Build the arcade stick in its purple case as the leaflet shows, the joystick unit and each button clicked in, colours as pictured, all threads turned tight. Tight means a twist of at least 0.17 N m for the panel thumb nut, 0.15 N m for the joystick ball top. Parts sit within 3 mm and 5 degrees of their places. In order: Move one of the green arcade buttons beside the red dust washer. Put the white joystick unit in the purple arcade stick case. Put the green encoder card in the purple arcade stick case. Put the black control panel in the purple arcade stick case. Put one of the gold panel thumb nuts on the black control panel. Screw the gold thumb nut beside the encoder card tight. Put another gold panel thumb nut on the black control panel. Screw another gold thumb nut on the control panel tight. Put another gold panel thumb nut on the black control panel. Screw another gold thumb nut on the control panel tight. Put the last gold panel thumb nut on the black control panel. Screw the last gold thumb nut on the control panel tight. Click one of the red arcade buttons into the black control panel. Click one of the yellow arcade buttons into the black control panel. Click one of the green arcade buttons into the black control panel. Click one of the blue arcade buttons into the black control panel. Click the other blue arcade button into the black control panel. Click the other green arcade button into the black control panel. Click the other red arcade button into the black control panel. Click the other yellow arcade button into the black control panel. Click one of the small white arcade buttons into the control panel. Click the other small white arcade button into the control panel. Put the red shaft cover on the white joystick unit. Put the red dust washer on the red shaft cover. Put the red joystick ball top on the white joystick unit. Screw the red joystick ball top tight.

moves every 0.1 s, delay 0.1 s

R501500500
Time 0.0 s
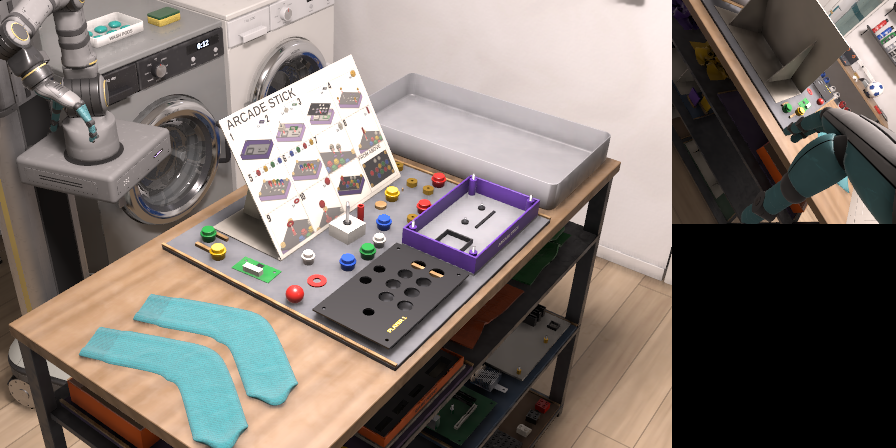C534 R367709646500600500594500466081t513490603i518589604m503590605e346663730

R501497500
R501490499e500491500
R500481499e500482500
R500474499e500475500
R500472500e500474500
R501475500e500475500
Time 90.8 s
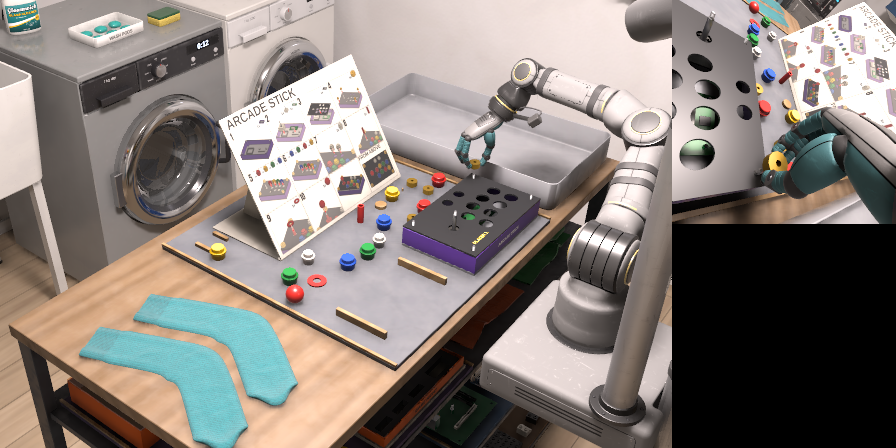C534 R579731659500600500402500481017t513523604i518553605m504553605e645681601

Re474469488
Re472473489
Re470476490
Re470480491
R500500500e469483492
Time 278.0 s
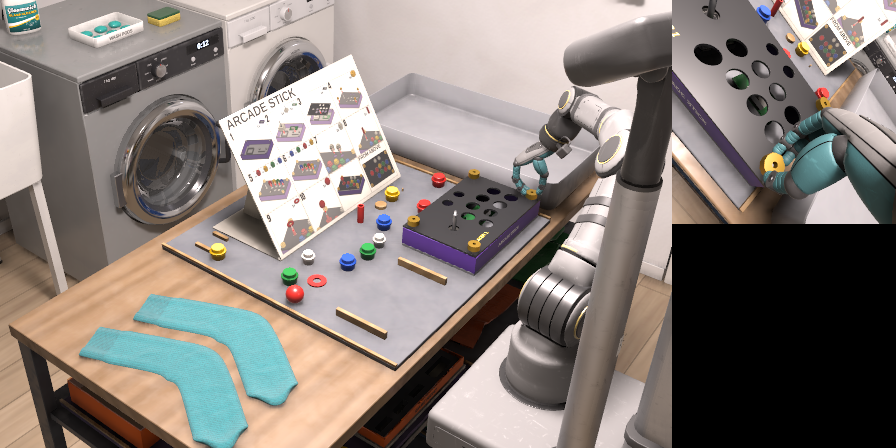C534 R606736638516598486426521564017t511524604i517554605m503552605e620668552

R502501501500567500500
R502501500500567500500
R502500500501567499500
R501500499501567499500t502508498i500495499
R501500499501567499500e472498505
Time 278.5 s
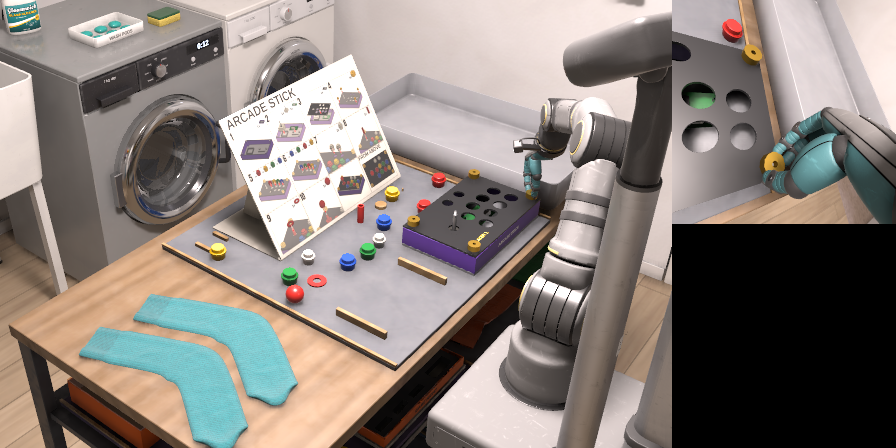C534 R607736638496598479516521596017t512524604i517555605m503552605e603659548

R501501499500567499500
R501501499500567499500t502508498i500493498m501496499
R501501499500567499500t502506499i500495499m501497499
R500501498500567499500t502505499i500496499
R499501498500567499500
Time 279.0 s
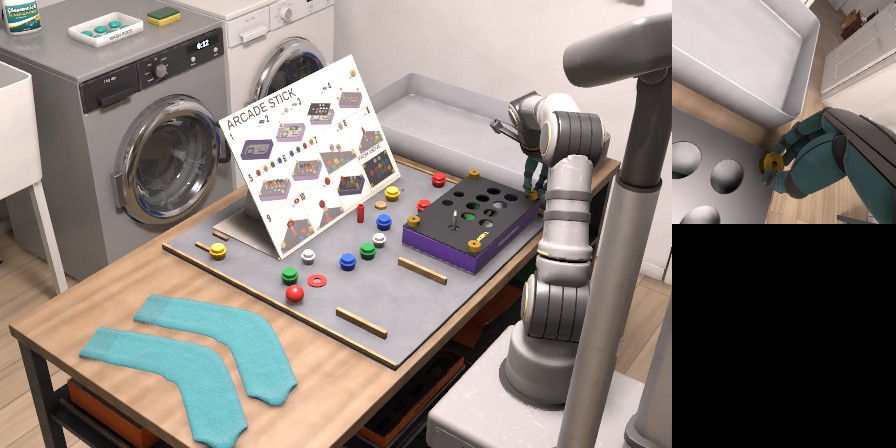C534 R607736638479598495594522527016t512524604i518554605m504552605e595662555

R499501498499567499500
R498501498499567499500e495529532
R498501498499567499500
R497501499499567499500
R497501499499563499500t502504499i500498499m500498499
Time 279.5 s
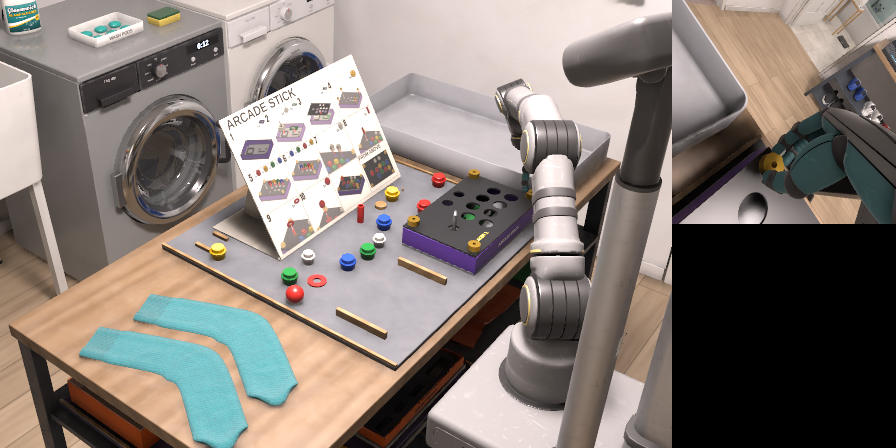C534 R607736637483598513578522442016t512524604i518554605m504552605e592674568

R497501500499544499500t501501500i500499500m500499500
R499501500500523500500t500499500i500501500m500501500
Rt500499500i500501500
R500500500500501500500t500498500i500502500m500502500
Rt501497500i500503500m500503500
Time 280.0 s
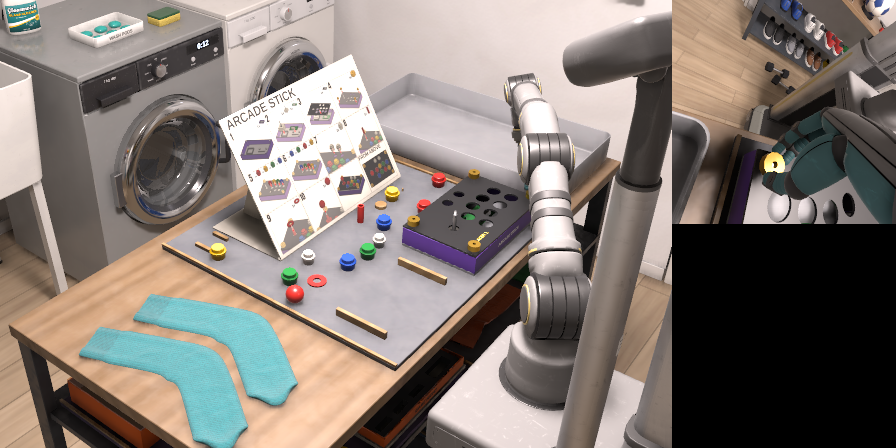C534 R607736637491598519541521411020t511522604i518555605m504554605e593680572

R499500500t501494500i500506500m500508500
Rt502494500
Rt501497500
hold
hold
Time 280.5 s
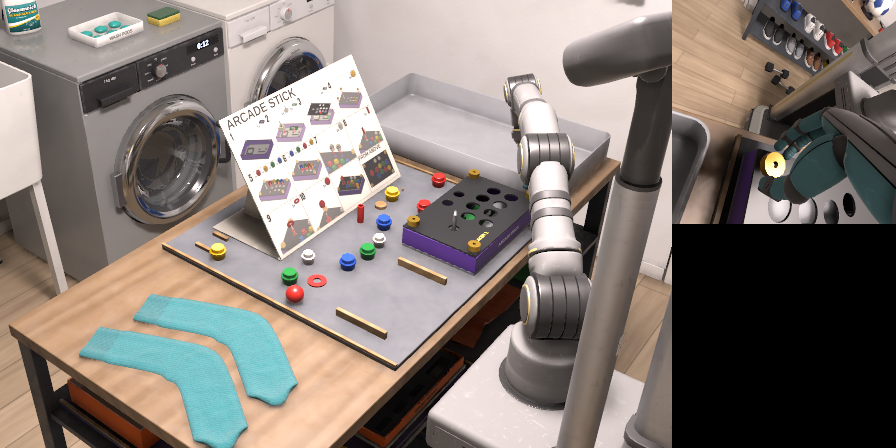C534 R607736637491598519541521411032t513517604i518561605m504561605e593681572

hold
R500500501500477500500
R501500502500454500500
R501499502500437500500e498468475
R501499502500434500500
R501499502500433500500
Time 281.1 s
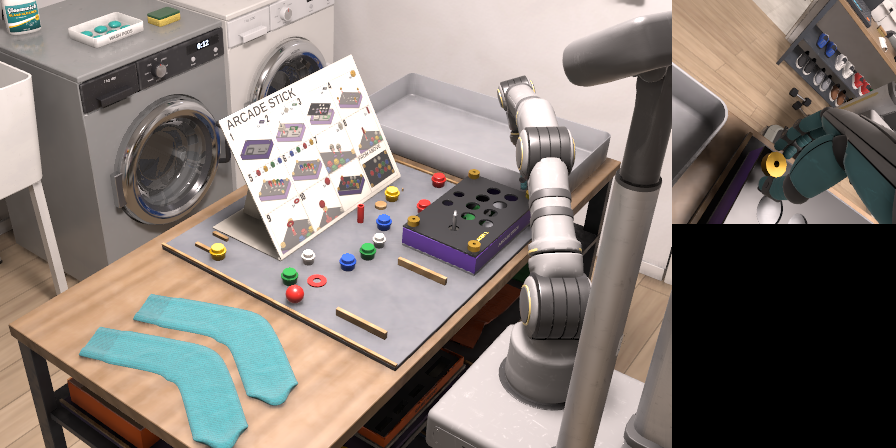C534 R607736638483598512580521444032t513517604i518561605m504562605e593672566

R500499502500433500500
R499499502500433500500
R498499502500433500500
R498500502500433500500
R499500502500433500500
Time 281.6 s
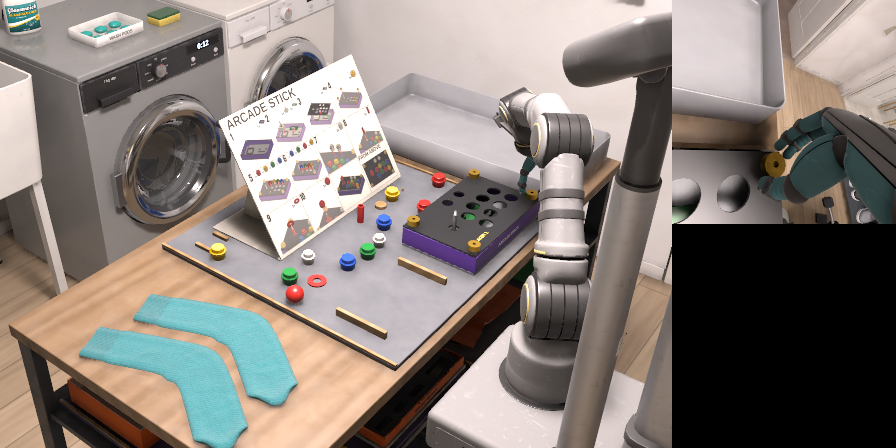C534 R607736638481598491589521540032t513517604i518561605m504562605e596661553

R498500502500433500500e523492483
R498499502500433500500
R498499501501433500500
R498500501500433501500
R497500500500433501500
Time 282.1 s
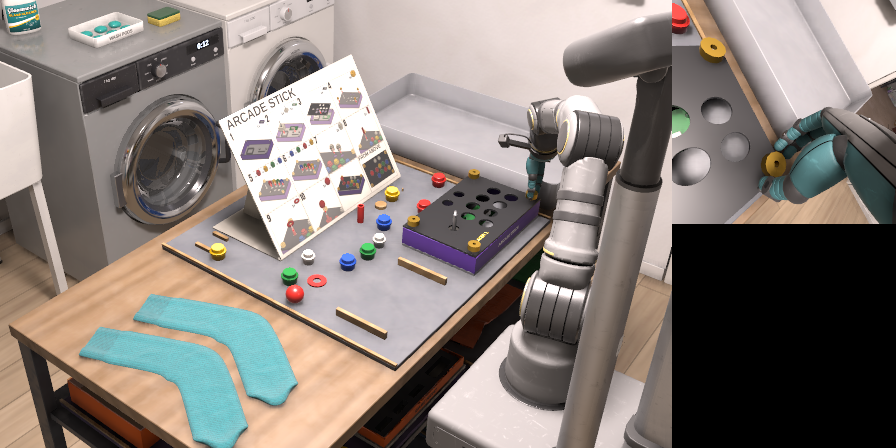C534 R607736638498598479512521597032t513517604i518561605m504562605e607660548

R497500500500433501500e542522511
R497499499500432501500
R498499499500432501500
R498500499500432501500
R499501498500433500500
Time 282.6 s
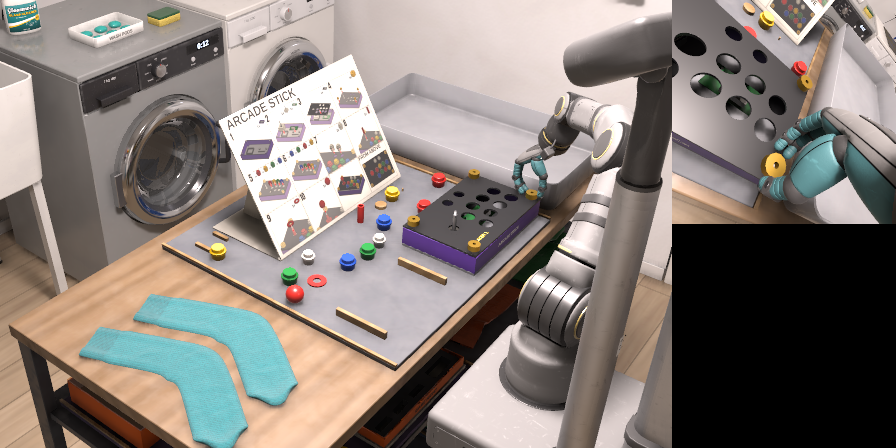C534 R606736638518598489417521552032t513517604i518561605m504562605e622671555

R499500498500433500500
R499500497500433500500
R500500497499433500500
R500500497499437500500t500503500i499497500m500497500
R500500498499456499500t500505500i499495500m500495500
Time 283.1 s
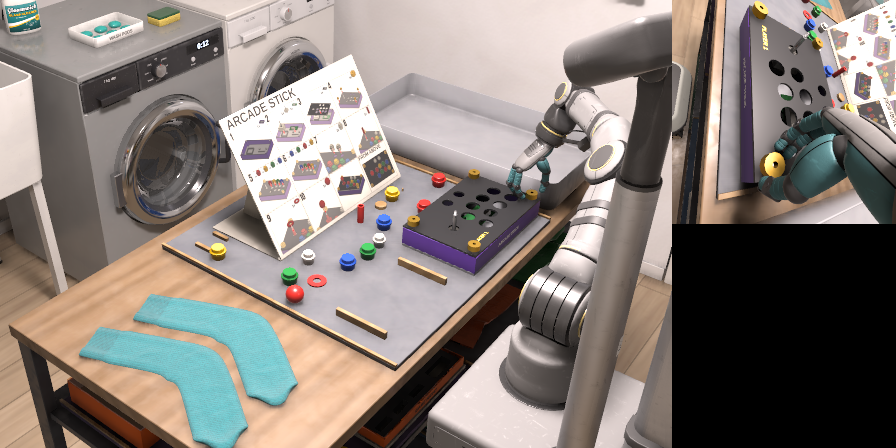C534 R607736637519598508409520465032t513517604i518561605m504562605e619686569

R499500499500478499500
R499500500500494499500t500504500i500495500m500495500
Rt500503500i500495500m500495500
Rt500503500
R499500500500500500500t500501500i500499500m500500499
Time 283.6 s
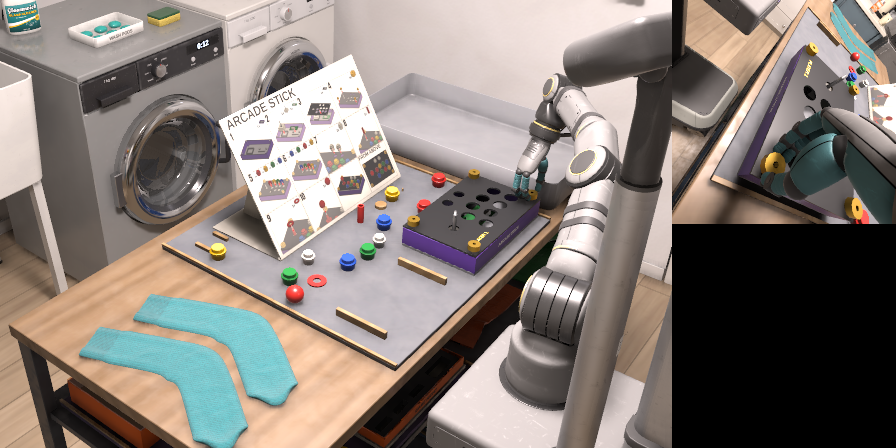C534 R607736637517598513423521440020t513522604i517555606m504554605e617689572

Rt500505499i500497499m500500499
Rt501509498i500494498m500499499
Rt501510497m500498499
R499499500500504500500t501511497i500493498m500496499
R499500501500523500500
R498500502500545500500i500493498e520483480
R499500502500561500500m500499500
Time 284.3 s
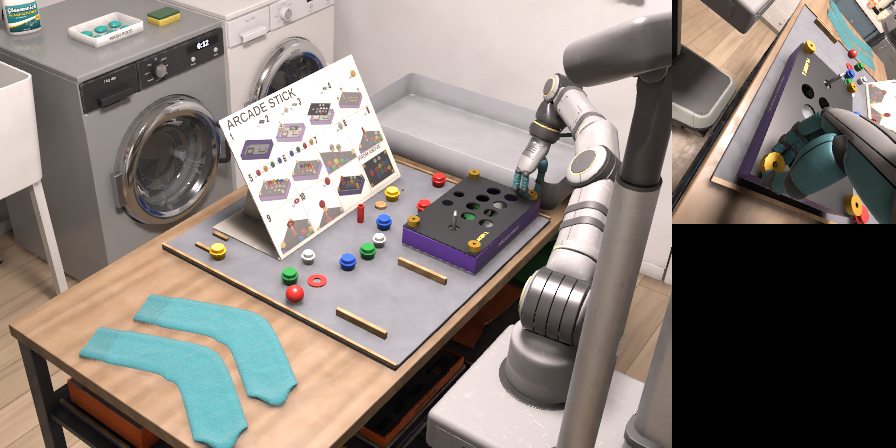C534 R607736637518598510415521452017t512523604i518554605m504552604e619686569

R499500502500567500500i499493498
R499500502500568500500
R500500502500568500500
R500500502500567500500
R501500502500567500500
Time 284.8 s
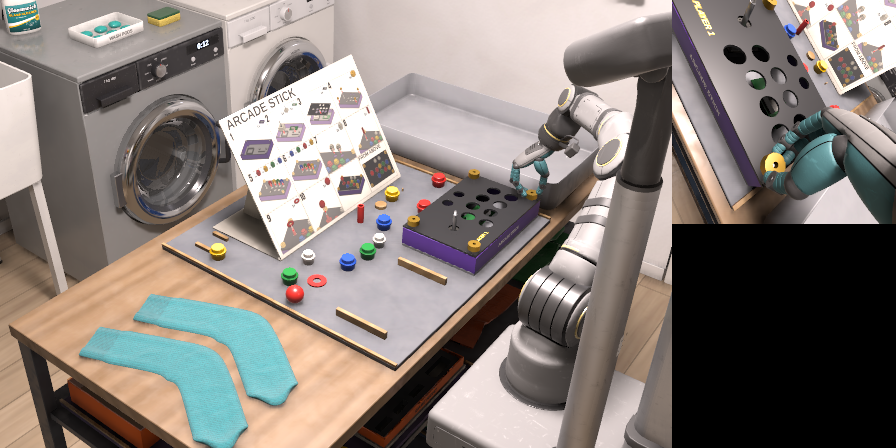C534 R606736638518598488419522555017t511524604i518554605m504553605e622671555

R501501502501568500500
R502501502501568500500t504509498m500497499
R502500501501568500500
R502500500500567500500e464487495
R502500500500567500500
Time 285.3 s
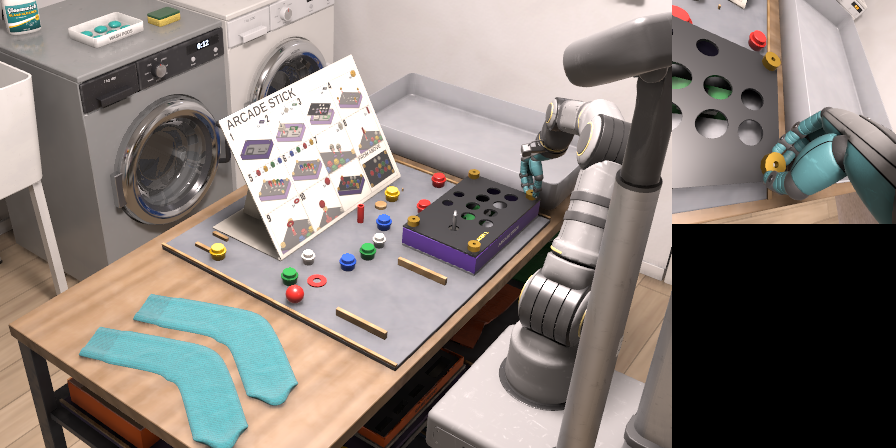C534 R607736638500598479496521598017t512524604i518554605m503553605e606659548

R502500499500567499500
R501500499500568499500
R501500499500568499500
R501500498500568499500
R500500498499568498500e487518527
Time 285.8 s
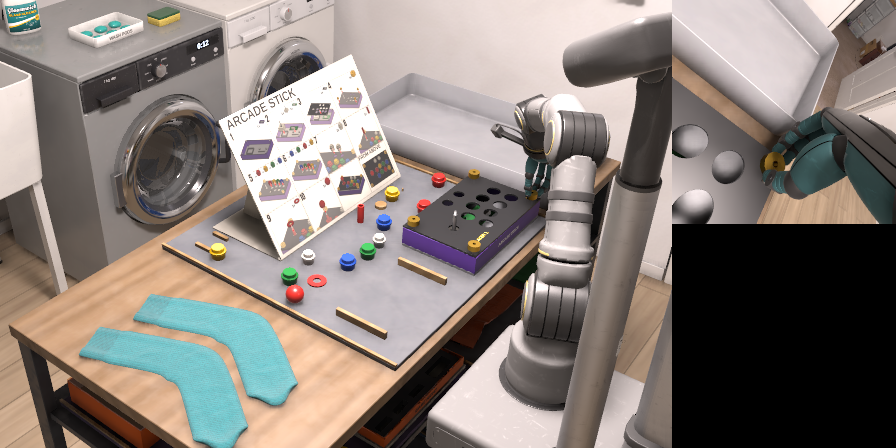C534 R607736638481598489582522554017t513524604i518554605m503553605e596661553

R500500498499568498500
R499501498499568499500t502507498m500499499
R499501498500568499500t502505499i499495499
R498501498499568500500
R498500498499568500500
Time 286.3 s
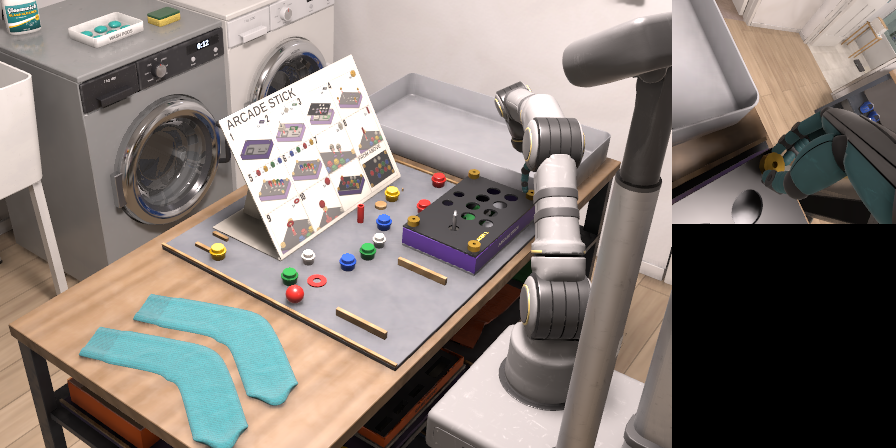C534 R607736637481598510587522456017t513523604i517554605m503552604e592672566

R497500499499563500500t502504499i500497499m500500501
R497500499499544499500t501502500i500499500m500500501
R498501500499522499500t500499500i500501500m500501500
Ri500501500m500501499
Rt500498500i500502500m500502499
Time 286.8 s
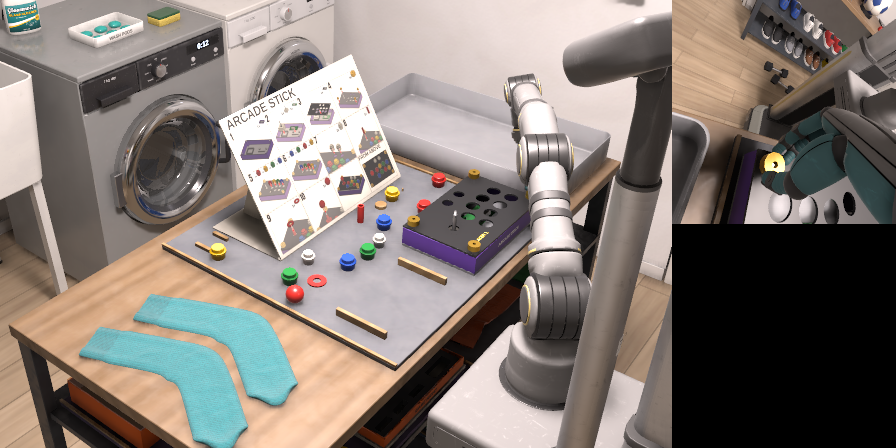C534 R607736637493598519538520410020t512522604i517555606m503553604e593681573

Rt500497500i500502500m500503500
Rt500495500i500506500m500506501
Rm500506501
Rt501498500
Rm500503500
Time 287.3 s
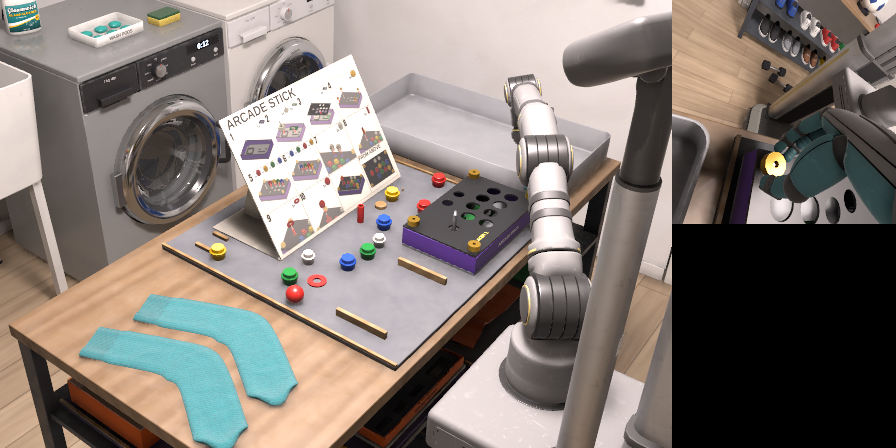C534 R607737637492598519539520410030t512517604i517561606m503559605e593682573

hold
Rm500501500
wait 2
R500499501498482499500
R500499501496465497500
R500499502494451495500e491483489
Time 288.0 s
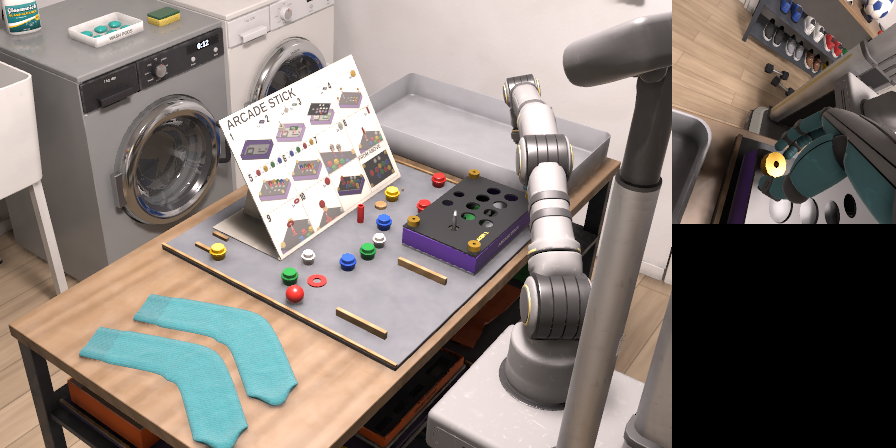C534 R607737637490598515554518418032t513517604i517562606m503561605e592680572

R500499501494448494500
R499499502495447493500
R499500501496448492500
R499500501498448491500
R499500500499448492500
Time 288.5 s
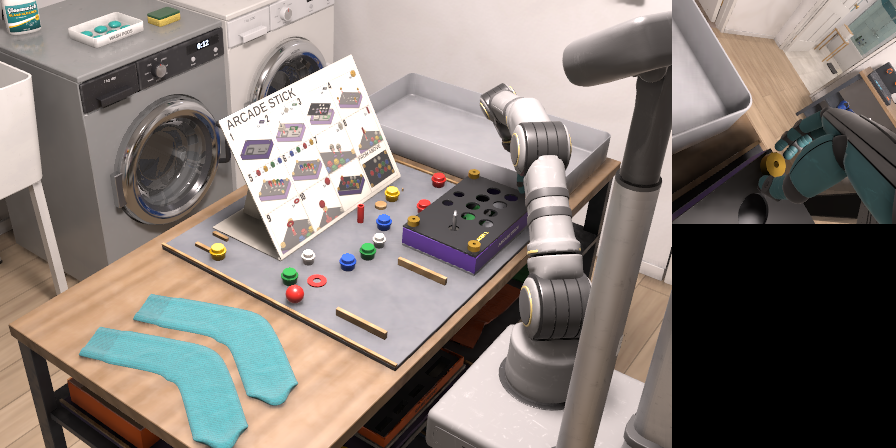C534 R607737638495600501598505481032t513517604i517562606m503561605e588669563

R498499500500448494500
R499499500500448497500
R499500500500448499500e515477466
R499500500500448501500
R499500500500448501500
